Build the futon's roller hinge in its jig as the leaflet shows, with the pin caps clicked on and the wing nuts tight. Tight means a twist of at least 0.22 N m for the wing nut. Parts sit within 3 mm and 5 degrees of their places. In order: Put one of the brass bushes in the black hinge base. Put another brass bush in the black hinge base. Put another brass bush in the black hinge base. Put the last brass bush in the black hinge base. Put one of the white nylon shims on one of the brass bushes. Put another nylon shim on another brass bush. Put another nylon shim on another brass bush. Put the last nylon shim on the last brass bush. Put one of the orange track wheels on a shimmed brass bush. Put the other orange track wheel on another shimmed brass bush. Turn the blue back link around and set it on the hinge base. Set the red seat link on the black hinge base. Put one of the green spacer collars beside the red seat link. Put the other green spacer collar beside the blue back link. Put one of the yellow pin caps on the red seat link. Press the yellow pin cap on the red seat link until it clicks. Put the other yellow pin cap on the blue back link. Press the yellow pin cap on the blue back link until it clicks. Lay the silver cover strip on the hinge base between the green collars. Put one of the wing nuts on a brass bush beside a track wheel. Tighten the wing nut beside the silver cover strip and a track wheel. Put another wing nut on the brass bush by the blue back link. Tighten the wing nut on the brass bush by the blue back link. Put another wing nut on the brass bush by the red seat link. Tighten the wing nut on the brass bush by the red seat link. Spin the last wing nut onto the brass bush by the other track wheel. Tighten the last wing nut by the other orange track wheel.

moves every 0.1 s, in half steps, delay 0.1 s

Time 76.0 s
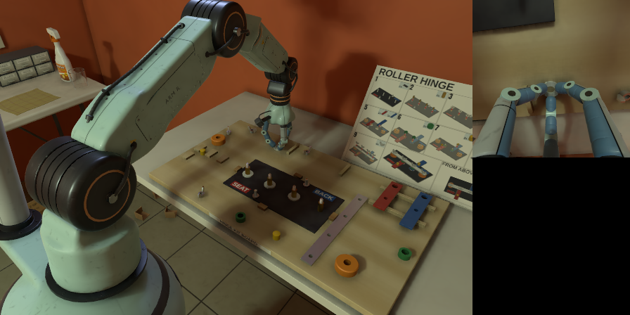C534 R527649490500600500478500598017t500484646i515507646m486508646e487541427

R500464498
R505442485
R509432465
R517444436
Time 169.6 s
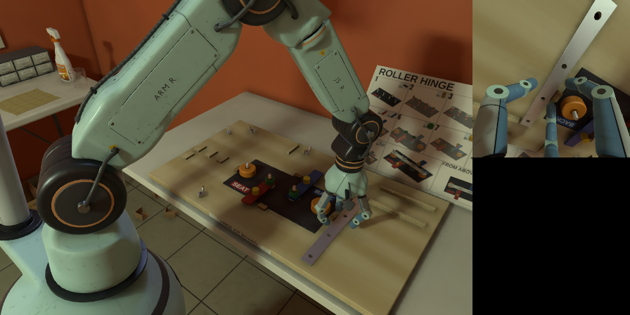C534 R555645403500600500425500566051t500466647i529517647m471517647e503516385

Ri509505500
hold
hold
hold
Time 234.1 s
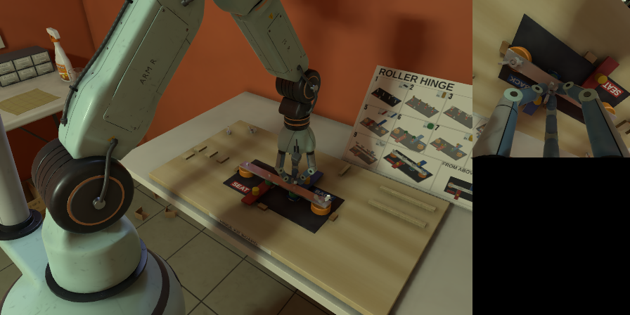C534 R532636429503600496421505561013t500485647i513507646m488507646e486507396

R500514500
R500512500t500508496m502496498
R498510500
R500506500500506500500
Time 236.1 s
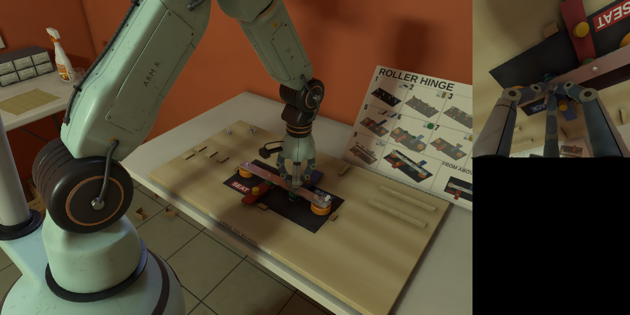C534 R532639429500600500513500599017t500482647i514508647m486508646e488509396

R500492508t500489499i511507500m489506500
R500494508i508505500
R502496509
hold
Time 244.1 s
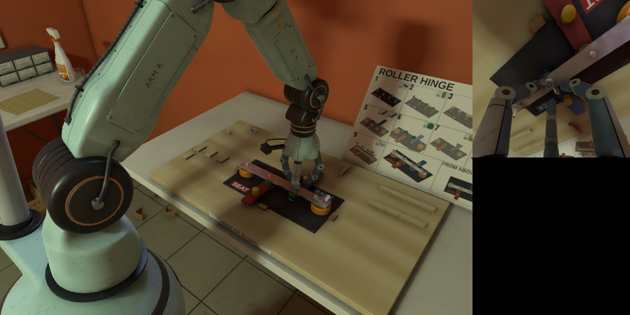C534 R534640429500600500530500595031t500477647i521512647m479512646e489510397

Rt500510496i489493494m511493494
Rt500516493i481489490m518489490
Rt500498501i502501501m498501501
Rt500496502i500501501m496502503
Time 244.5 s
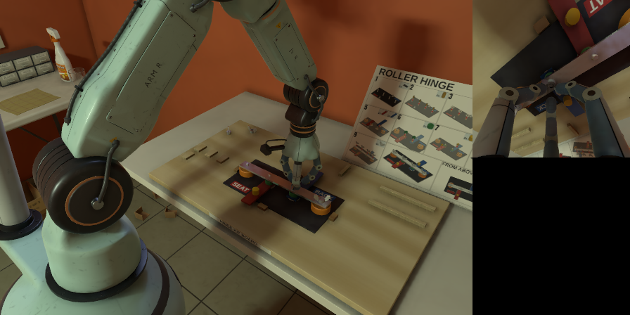C534 R534640429500600500529500596007t500489642i512507643m492504640e489510397

Rt500490505i507504504m490506507
Rt500496502i504503502m495503503
hold
Ri501501500
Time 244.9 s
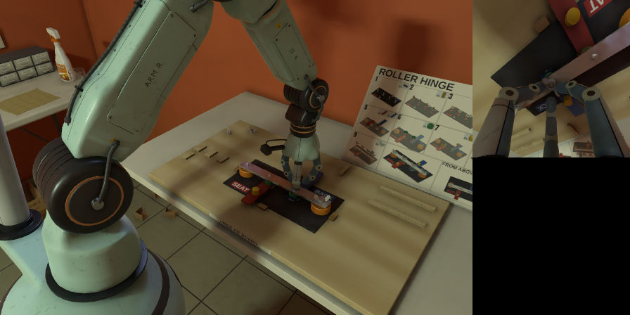C534 R534640429500600500529500596023t500481646i517510646m484509646e489510396

hold
R500500500500502500500
R500500498500514500500
R500500498500530500500
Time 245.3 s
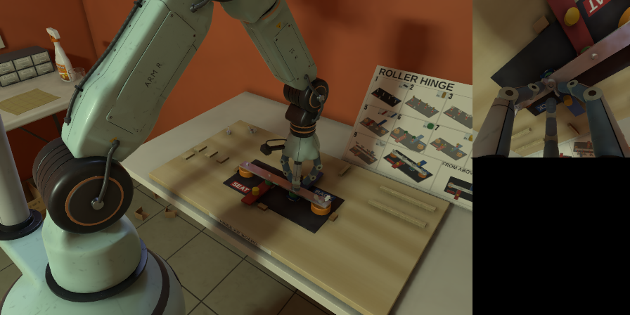C534 R534640429500600500531500595025t500480647i518511646m482510647e489510396

R501500496500548500500
R499500496500560500500
R499500496500564500500
R499500496500566500500
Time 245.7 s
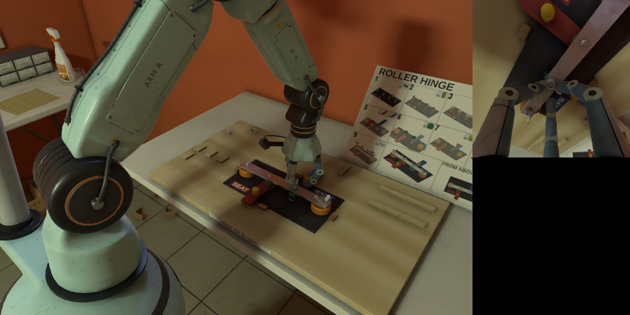C534 R534640428500600500569500573025t500480647i518511646m482510647e489510396

R497500495500564498500
R497500495500564498500
R496500497500564500500t500499500
R496500497500564500500
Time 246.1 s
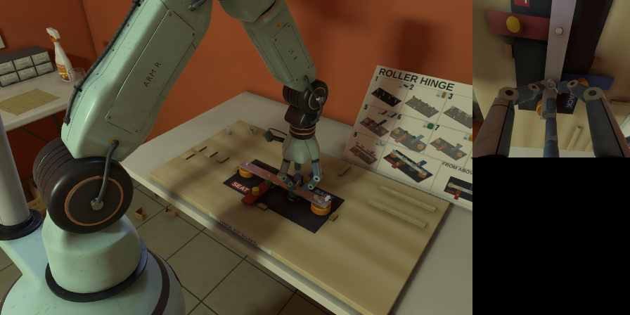C534 R534640427500600500592500539025t500480647i518511646m482510647e489509396

R496500497500556500500
R496500499500544500500i499499500
R496500501500540500500
R496500501500540500500i497500500
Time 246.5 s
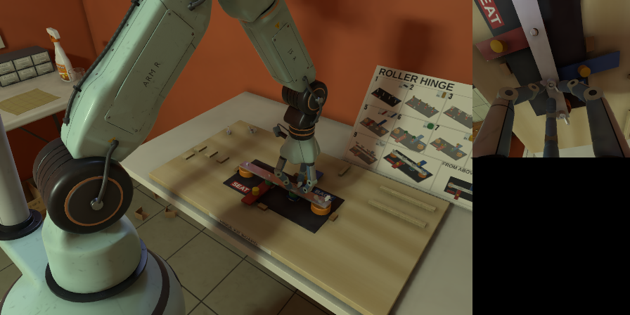C534 R533640426500600500600500497026t500480646i520510647m482510647e489509395

R496502501500540500500
R497502504500538500500
R497500504500540500500i495499499
R497500504500538500500
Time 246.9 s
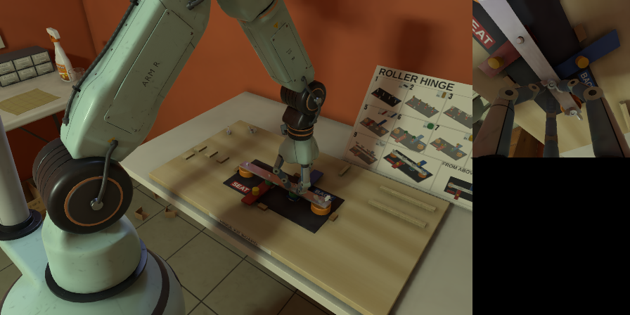C534 R532640426500600500596500472026t500480646i521511648m482510647e489509395

R499502504500528500500t500498501i494499499
R499502504500520500500t500497501i493499498
R501502504500516500500i492500498
R501502506500514500500i491500497
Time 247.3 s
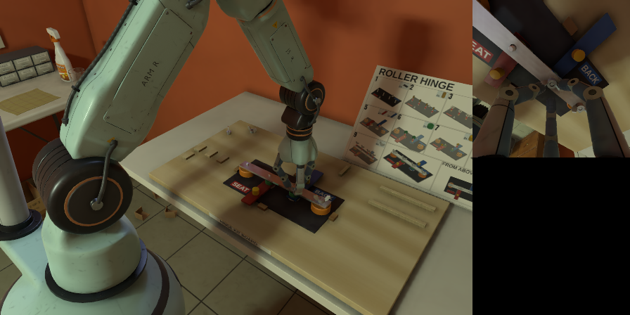C534 R531639425500600500588500453027t500481646i522510648m482510647e488508395

R501502506500514500500i490500497
R501502506500514500500t500496501i489500496
R500500502500500500500
Ri488500496
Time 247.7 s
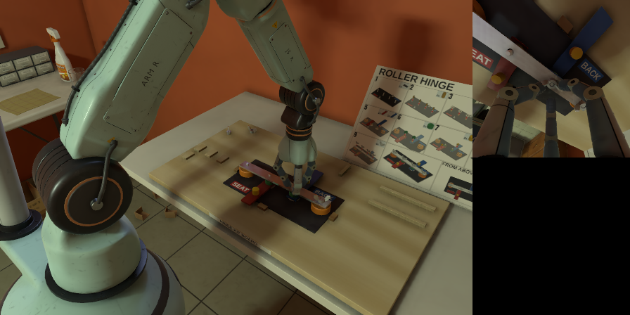C534 R531639426500600500585500447026t500481646i521510648m482510647e488508395

hold
Ri488499496
Rt500496502i487499496
Rt500494502i488500496m499501500
R502500500500484500500
R504500501500460500500t500493501i488500495
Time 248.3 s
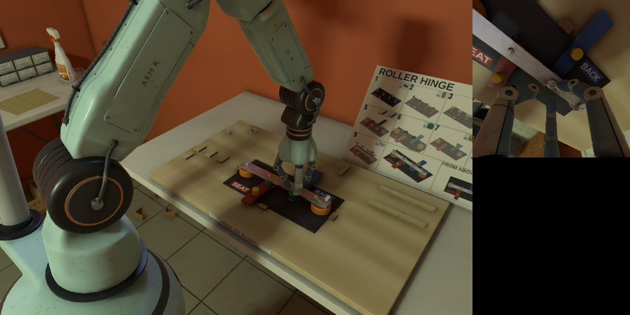C534 R531639426500600500587500450027t500480647i520511647m482510647e488508395

R504500501500462500500t500494501
R502498500500482500500
R500488498t500499500
R498476498t500501500i494499497
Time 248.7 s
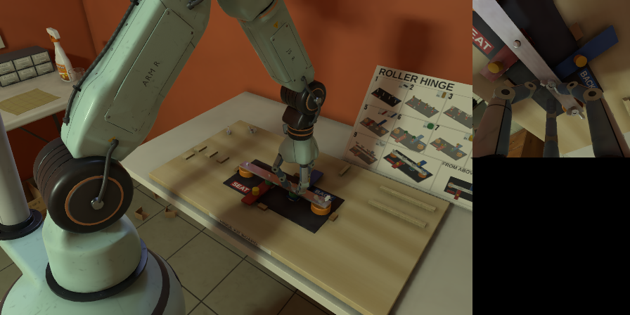C534 R532639426500600500595500469029t500474648i515512645m481511647e488508395

R495470513500498500500t500502500i495499498
R488470538500496500500t500504499
R483478564498492500500i505500502
R479488579498484500500i508500503
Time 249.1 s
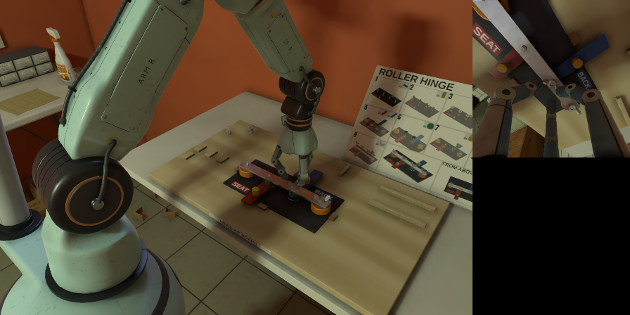C534 R530633431500600500596500471025t500476647i511511643m481511647e484506396

R476494587500476500500
R476496587502470502500t500501500
R476498587502466502500
R476500585500464500500
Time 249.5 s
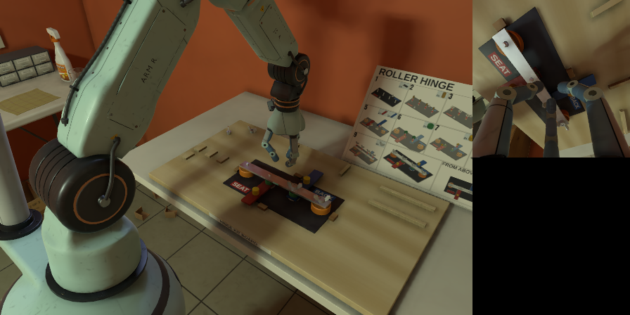C534 R526632448500600499599500487027t500477647i518511646m481511647e483509402

R476500587500464500500
R476500587502464500500
R476502585502464500500
R476500585502464500500
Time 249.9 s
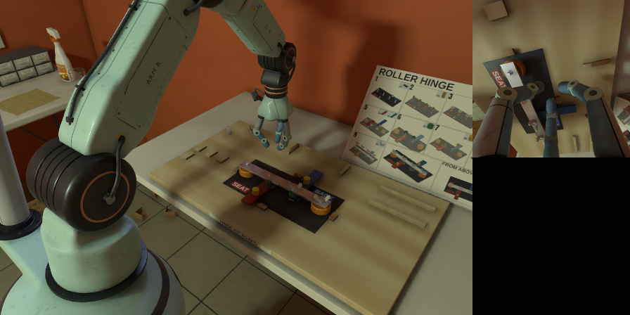C534 R520632467500600499599500514027t500478647i518511646m481511647e481515411

R478500585502466500500
R478500585502466500500
R476502587500464500500
R476504587500464500500
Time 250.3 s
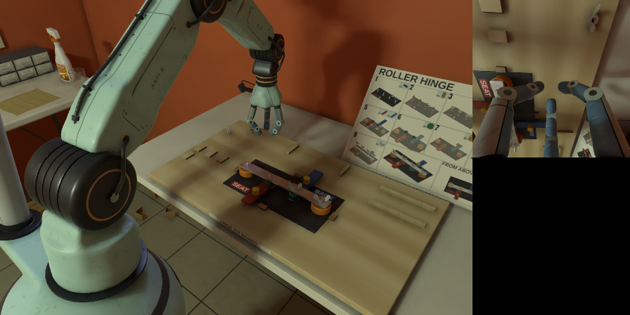C534 R515632488500600499590501543027t500478647i518511646m481511647e479527424

R476508585502464500500
R477512583502464500500
R478518575502470500500
R481526570502476500500
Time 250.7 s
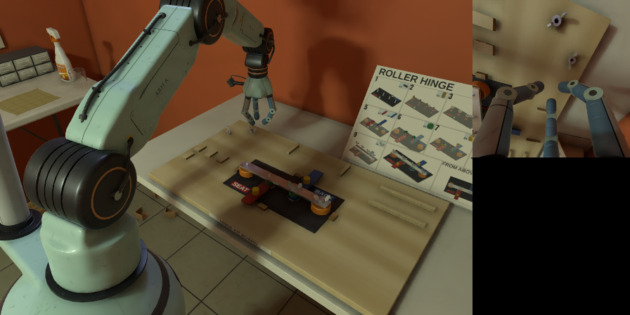C534 R510633504499600499578501563027t500478647i518511646m481511647e477538431

R487532552500482498500
R494536531500490498500
R494530517
R499522506
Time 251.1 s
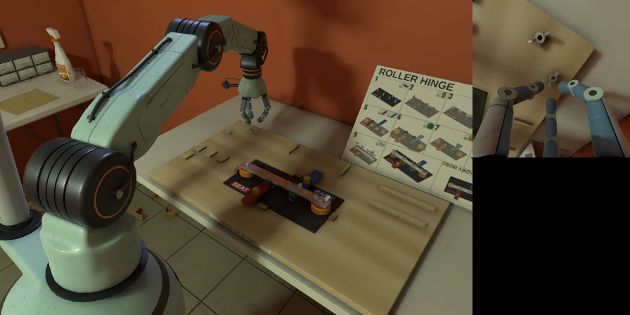C534 R507641516500600499568501574027t500478647i518511646m481511647e475555439

R500512502502500500500
R500506500
hold
hold
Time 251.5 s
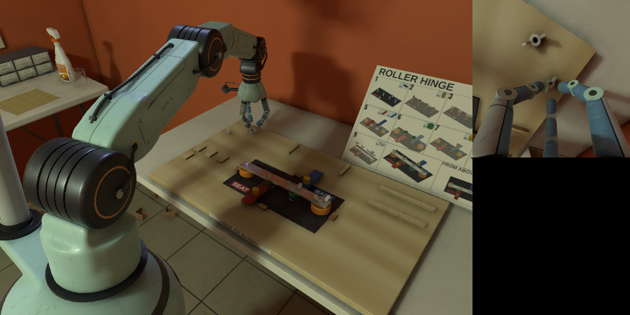C534 R506643516500600500568500574027t500478647i518511646m481511647e476556439

hold
R500518500
R500534500
R500536500
